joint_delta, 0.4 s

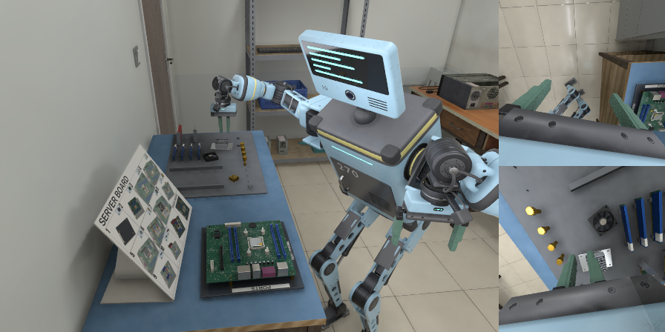R joints 115 109 -68 104 -83 105 -56, 291 -624 135, 0 1 -100, 79 -61 -1, 21. L joints 152 75 -87 118 113 -114 93, 380 379 225, -1 0 -100, 71 -71 -1, 110. Torso joints 331. Base. Camera 1043 647 751, -50 -72 -48, -82 58 -1

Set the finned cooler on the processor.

R447530461378489419341500 L499500500500499500499500 B500500500
